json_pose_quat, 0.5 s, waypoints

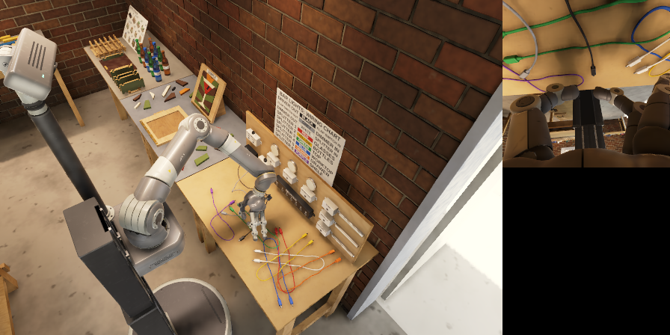R 485 19 929, -45 -7 -89, -4 -99 11, 23, tips 0 -25 158, 30 123 158, 0 22 160, -30 124 157. Base. Camera 19 -713 2280, 38 56 -74, 83 -56 0
{"arm": {"position": [0.485, 0.019, 0.929], "rotation": [0.046, 0.971, -0.033, -0.233], "gripper": 0.023, "thumb": [0.000, -0.025, 0.158], "index": [0.030, 0.123, 0.158], "middle": [0.000, 0.022, 0.160], "ring": [-0.030, 0.124, 0.157]}, "base": [0.000, 0.000, 0.000]}

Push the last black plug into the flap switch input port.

{"arm": {"position": [0.461, -0.007, 0.894], "rotation": [0.062, 0.970, 0.061, -0.228], "gripper": 0.024, "thumb": [0.000, -0.024, 0.158], "index": [0.030, 0.126, 0.156], "ring": [-0.030, 0.125, 0.157]}}
